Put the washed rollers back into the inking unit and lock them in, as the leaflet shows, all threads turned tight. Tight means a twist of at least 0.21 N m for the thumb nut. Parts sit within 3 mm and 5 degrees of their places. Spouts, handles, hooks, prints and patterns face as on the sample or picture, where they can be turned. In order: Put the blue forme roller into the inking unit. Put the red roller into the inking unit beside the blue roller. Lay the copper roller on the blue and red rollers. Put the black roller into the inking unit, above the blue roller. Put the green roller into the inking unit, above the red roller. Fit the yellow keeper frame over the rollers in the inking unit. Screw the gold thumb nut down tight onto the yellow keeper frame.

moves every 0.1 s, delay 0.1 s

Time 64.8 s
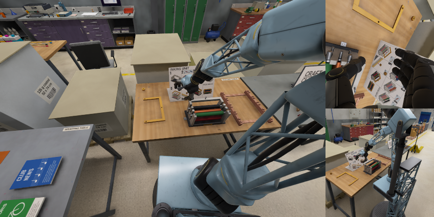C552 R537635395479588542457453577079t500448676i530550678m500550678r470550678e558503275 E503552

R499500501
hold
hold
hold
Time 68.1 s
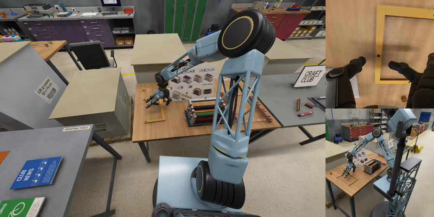C552 R497681402495600499401495485058t500450675i530625657m500532661r470624657e562533342 E503552

Rt500511484m500498499
Rt500510488m500498500
Rt500507495m500498499
Rt500502504i500496503m500490497r500497503
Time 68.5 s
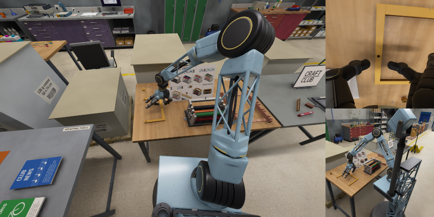C552 R497681402495600499401495485042t500465659i530625657m500530660r470624657e562533342 E503552

Rt500495504i500500501m500499500r500501500
Rt500498498m500502501
Rt500502496
hold
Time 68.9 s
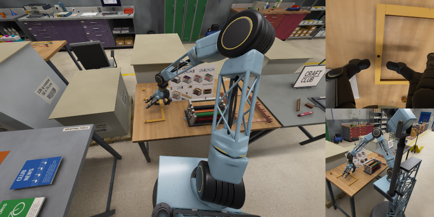C552 R497681402495600499401495485041t500464660i530624658m500528660r470625657e562533342 E503552

Rt500503499
R501504500t500503499
R502511499t500502500
R502517499500499500500
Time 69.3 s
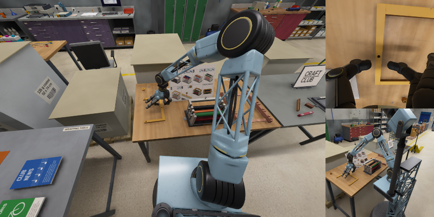C552 R498682402495600499401495485039t500467658i530624657m500529660r470625657e562534343 E503552

R501520499
R501519499
R500516499
R500512500
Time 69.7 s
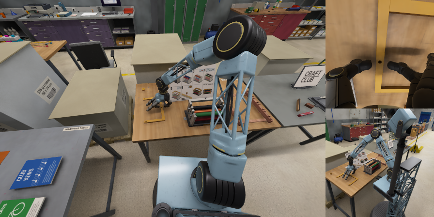C552 R498690401495600499401495484038t500468658i530624657m500529660r470625657e561537346 E503552

R501509500
R500506500
hold
hold
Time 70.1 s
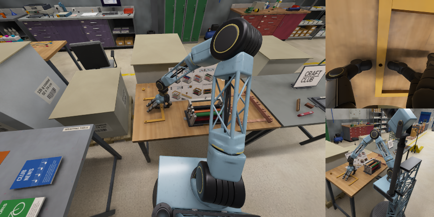C552 R498693402496600499401495484037t500469657i530624657m500529660r470625657e560539348 E503552

Rt500499501
Rt500503501m500496500
Rt500506501m500493500
Rt500510501m500490500
Rt500510501m500489500
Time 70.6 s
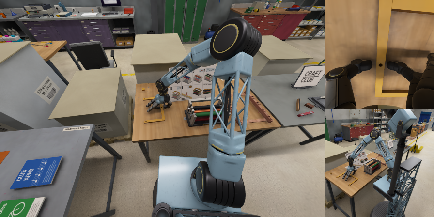C552 R498693402496600499401496484033t500470657i530624657m500527660r470625657e559539348 E503552

Rt500509501m500489500
Rt500507501m500501500
R500502500t500498499i500500501m500494496r500499501
Rt500505495i500495505m500482489r500496504
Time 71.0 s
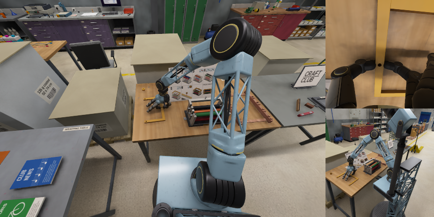C552 R498693402496600499401496484018t500479658i530624657m500520661r470625657e559539348 E503552

Rt500511491i500493506m500471481r500493506
Rt500513492i500491508m500471482r500492507
Rt500516492i500491507m500471482r500492506
Ri500493505m500471483r500492506
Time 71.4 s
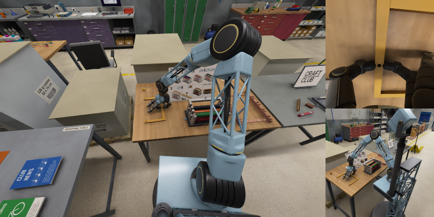C552 R498694402496600499401496484016t500478656i530617664m500517659r470619662e560539348 E503552

Rr500492506
Ri500494504r500492505
Rt500517491i500494504r500492505
R500498500i500493504m500472481r500495503
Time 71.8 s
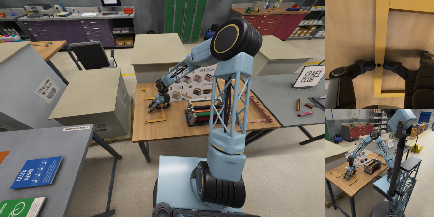C552 R498693402495600499401495484015t500478656i530613667m500516660r470612667e560539348 E503552

R501493500i500493504r500492505
R501486500i500493504r500492505
R501480500i500492505m500472481r500493504
R503473500500497500500t500516491i500493504r500496502
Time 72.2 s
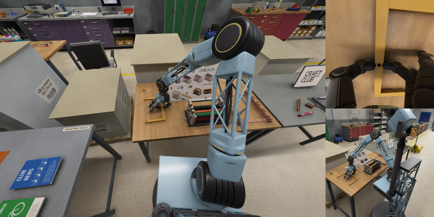C552 R498691401495600499401495484015t500478657i530606671m500516660r470605672e561538347 E503552

R509465500500493500500
R515460500500488500500m500474483r500497501
R520460500500483500500t500515491i500498501m500475482r500497501
R522461501500480499500t500513493i500498501r500496502
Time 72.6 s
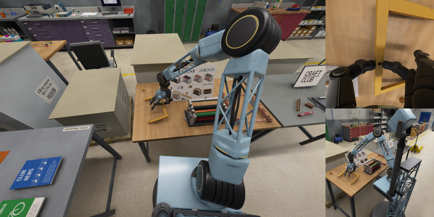C552 R501678402495600499403495475014t500479657i530599675m500516662r470600674e566531340 E503552

R523460501500479499500t500510495m500475481r500496502
R523460500499479499500t500508497e526491480
R525461500499479500500t500506500i500499500m500475480e526493481
R529465501499479500500t500504502
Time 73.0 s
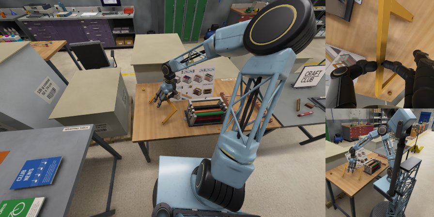C552 R511661402497600498415497448012t500483652i530598675m500518664r470596676e576526330 E503552

R533468501499479500500i500499500r500499500
R538475501499479500500i500498501m500475479
R545483501498479500500
R548490501498479500500
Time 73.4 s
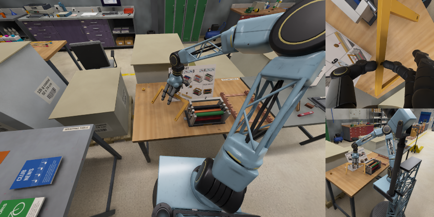C552 R524648402498600497435496424013t500481655i530596676m500518664r470594676e586523322 E503552

R549496502498479500500t500505499i500499500m500477480
R549500501499480500500m500477481
R551502501499480499500m500478482
R551501500498479499500
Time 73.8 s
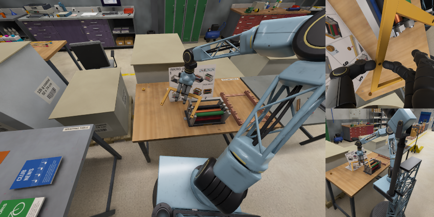C552 R544646403498600495461495408017t500477658i530594676m500517663r470594676e598525317 E503552

R551501500498478500500t500514493m500476481e534514493
R550501499498477500500t500519490m500471477
R548501498498477500500t500523487m500465472
R538504501498480500500t500515492m500487495
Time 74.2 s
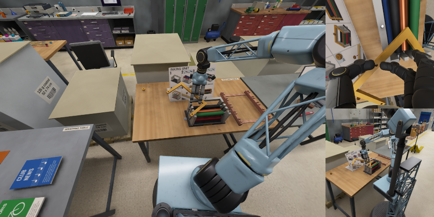C552 R565647404500600494489494401000t500481656i530594676m500502650r470594676e611529313 E503552

R529505502499485500500t500513495m500489498
R518504501499491499500t500497503i500530481m500511510r500530481
R508502499500496499500t500500502m500511508
Rt500502501i500523484r500523484
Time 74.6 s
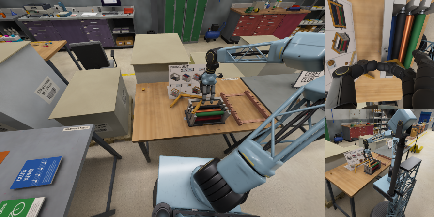C552 R578648404500600492511492401000t500483657i530601673m500502654r470601673e619534311 E503552

Rt500502501i500508493
R500500500500500500500r500503497
R500500500
hold
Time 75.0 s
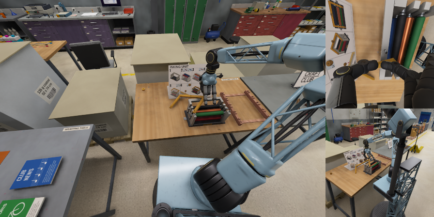C552 R578649404501600492512492401005t500484658i530624657m500512660r470622659e619533311 E503552

hold
hold
hold
hold
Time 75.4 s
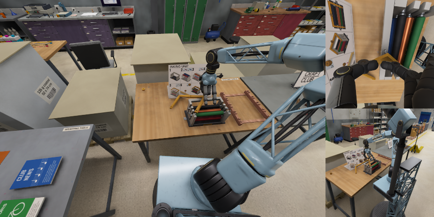C552 R579649404501600492512492401005t500484658i530625657m500513660r470622659e619534311 E503552

hold
hold
hold
hold
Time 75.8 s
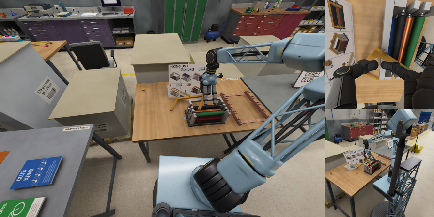C552 R579649404501600492512492401005t500484658i530625657m500513660r470622659e619533311 E503552

R497497501500503498500t500499500m500502500
R493493503500506496500t500496500m500505500
R488491506499509492500t500492500m500508500
R485492508499512489500t500489500m500510500
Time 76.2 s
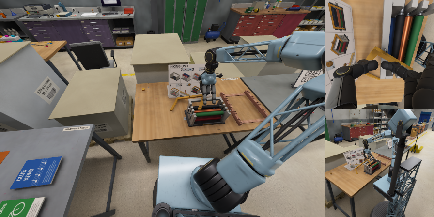C552 R577647405503600492508491401007t500484658i530625657m500514660r470622659e616532312 E503552

R481497511499514488500t500488500m500511500
R478502512499515488500t500490500m500510500
R478507513499515488500
R478509513499514487500
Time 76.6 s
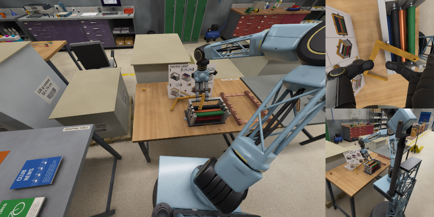C552 R570646409517598488487490401031t500472658i530625657m500526660r470622659e604530321 E503552

R478509512499514487500
R478508513499515487500
R478509513499515488500
R478510512499515488500
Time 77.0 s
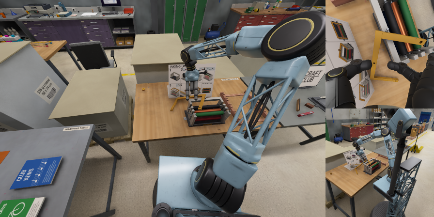C552 R561649414532593481465493407038t500468658i530625657m500530660r470622659e591534335 E503552

R481510511499514488500
R484511510499513488500
R489513507499510491500
R493515504499506494500e490517518
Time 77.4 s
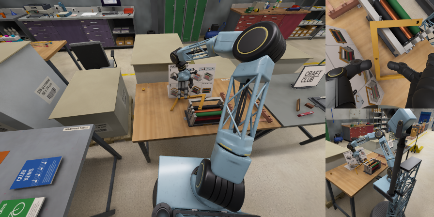C552 R553653418542586471445499416038t500468658i530625657m500530660r470622659e579542348 E503552

R498518501500503497500e498513512
R501521500
R503520498
R503516498
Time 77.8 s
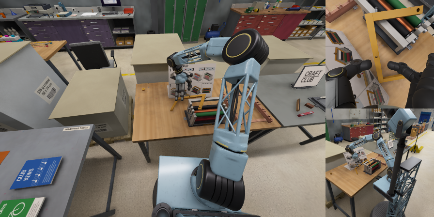C552 R552661419545583468440502420038t500468658i530625657m500530660r470622659e576548354 E503552

R502510499
hold
hold
R501499499
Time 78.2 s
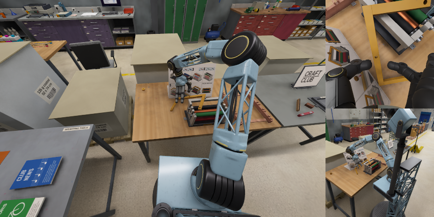C552 R553666418545583468440502420038t500468658i530625657m500530660r470622659e576550356 E503552

hold
hold
hold
R502504501499499498500
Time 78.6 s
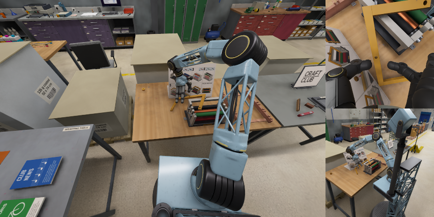C552 R553666418545583469440502420038t500468658i530625657m500530660r470622659e577550355 E503552

R505509501498499496500
R507513501496498493500
R507515500496497493500
R508515499497498495500
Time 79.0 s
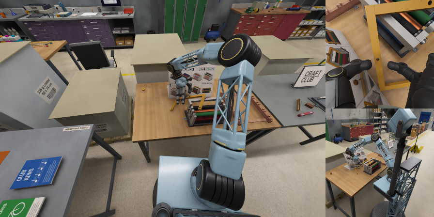C552 R555669419552579466443503418038t500468658i530625657m500530660r470622659e575553358 E503552

R508513498
R507510498
R505508498
R503507498
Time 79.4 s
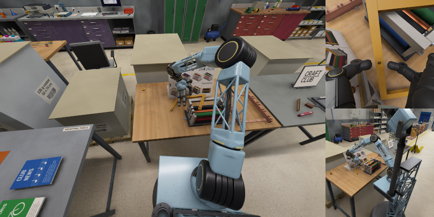C552 R558675418554577466443503418038t500468658i530625657m500530660r470622659e574556361 E503552

R503506498
hold
R501501499
hold
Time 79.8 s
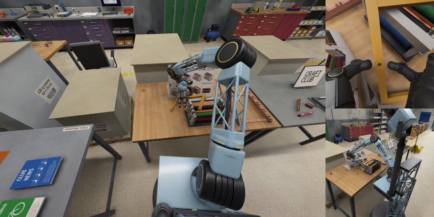C552 R559677417554577466443503418038t500468658i530625657m500530660r470622659e574557361 E503552

hold
Rt500504500m500498500
Rt500508500m500495500
Rt500511500m500491500
Rt500511500m500489500
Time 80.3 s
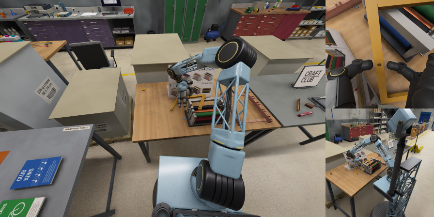C552 R559677417554577466443503418031t500473658i530625657m500527660r470622659e575557361 E503552

Rt500509500m500488500
Rt500497499m500498499r500502498
Rt500502495i500495504m500488492r500499500
Rt500510491i500493506m500478484r500496503
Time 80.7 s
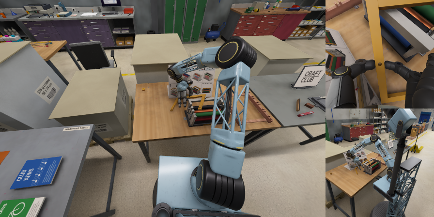C552 R559676417554577466443503418020t500477659i530625657m500520661r470622660e575557361 E503552

Rt500515490i500493506m500474482r500494505
Ri500492506m500477486r500494504
Rt500517492i500492506m500474485r500495503
Ri500492506r500496503
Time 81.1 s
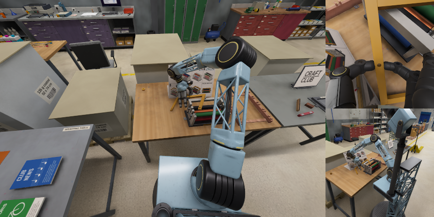C552 R559677417554577466444503417016t500478656i530616664m500517658r470612667e575557361 E503552

Ri500492505r500492505
Ri500492505m500473484
Ri500492505r500497502
R499499501i500492505r500497502
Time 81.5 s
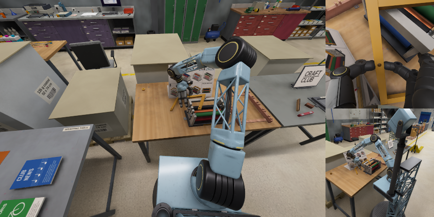C552 R559677417554577466444503417015t500479656i530607670m500518659r470604672e575557361 E503552

hold
Ri500494503r500499501
hold
Rr500502499
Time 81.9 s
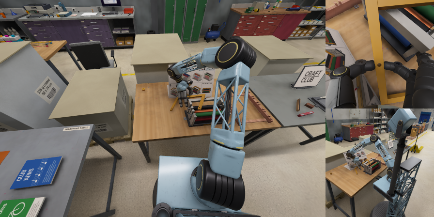C552 R559677417554577465443503418015t500479656i530604672m500518659r470604673e574557361 E503552

Ri500494503r500503498
R500497499
R499493499
R498490498i500493503e502495496
R498489497e502495496
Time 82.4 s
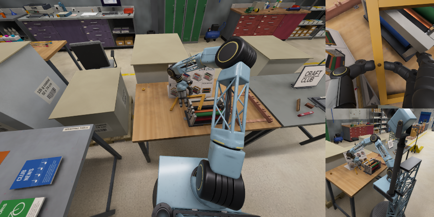C552 R559676417554577465443503418015t500479656i530603673m500518659r470605672e574556361 E503552

R498486496i500494503m500472482e501492494
R498481495
R498478494
R498476494
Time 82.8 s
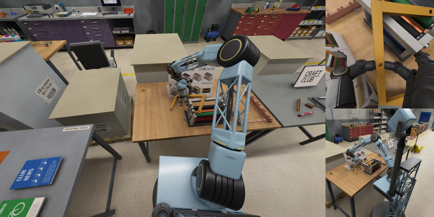C552 R557670416554577466443504418015t500480655i530598675m500518660r470605672e575553358 E503552

R498479495t500515493i500498501m500471480
R498482496
R499489498
R499494499
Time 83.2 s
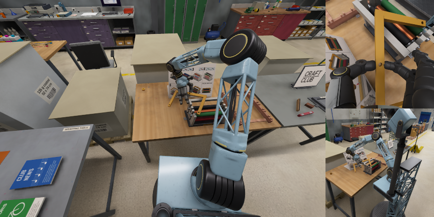C552 R557662414554577466443504418015t500480656i530596676m500518660r470605672e574548354 E503552

hold
hold
hold
Rt500514494i500499500m500471479
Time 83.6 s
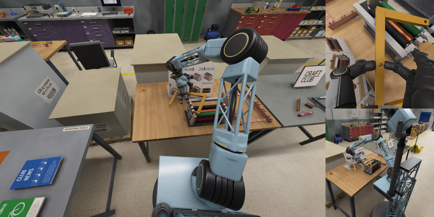C552 R556661413554577466443504418015t500480656i530595676m500518660r470605672e574547354 E503552

hold
hold
R501497500499499501500
R503494499498497502500
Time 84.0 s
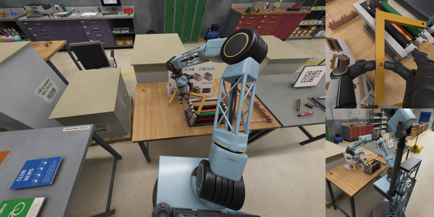C552 R556661413554577466443504418015t500480656i530594676m500518660r470605672e574547354 E503552

R505492498498496503500
R506490498498495503500
R507488498498493504500
R508485497497492505500
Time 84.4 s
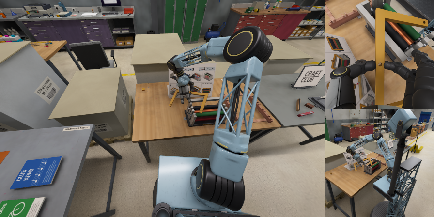C552 R558659413554578467448500415015t500480656i530594676m500518660r470605672e576545351 E503552

R511483495496491506500m500470478
R512482496496490507500e517488483
R513482496496489507500
R515483495496489507500
